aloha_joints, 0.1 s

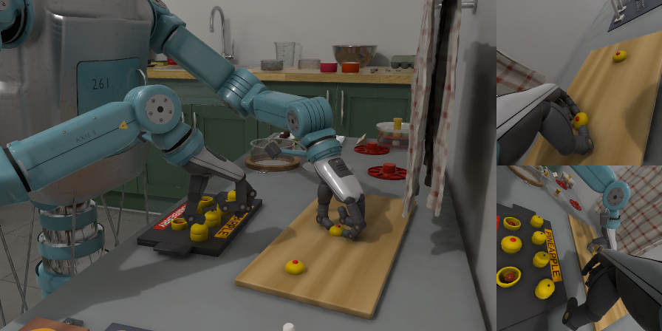R joints 34 42 -40 125 42 -72 11, 441 -137 55, 0 0 -100, 72 69 0, 32, tips 16 14 108, 16 79 110, 7 43 74. L joints 63 5 -61 62 37 -55 15, 618 -23 8, 0 0 -100, -82 57 0, 14, tips 17 -25 107, 18 -64 108, 7 -43 74. Torso joints 234. Base. Camera 724 -769 346, -33 90 -27, 94 35 -1
[1.108, 0.080, -1.065, 1.084, 0.647, -0.959, 0.259, 0.15, 0.017, -0.025, 0.107, 0.018, -0.064, 0.108, 0.007, -0.043, 0.074, 0.591, 0.725, -0.698, 2.175, 0.738, -1.255, 0.184, 0.34, 0.016, 0.014, 0.108, 0.016, 0.079, 0.110, 0.007, 0.043, 0.074, 0.234, 0.000, 0.000, 0.000]

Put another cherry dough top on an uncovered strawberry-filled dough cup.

[1.107, 0.080, -1.065, 1.082, 0.647, -0.959, 0.258, 0.15, 0.017, -0.024, 0.106, 0.018, -0.065, 0.107, 0.007, -0.043, 0.072, 0.671, 0.697, -0.684, 2.021, 0.812, -1.224, 0.100, 0.34, 0.015, 0.014, 0.109, 0.015, 0.080, 0.110, 0.007, 0.043, 0.074, 0.234, 0.000, 0.000, 0.000]
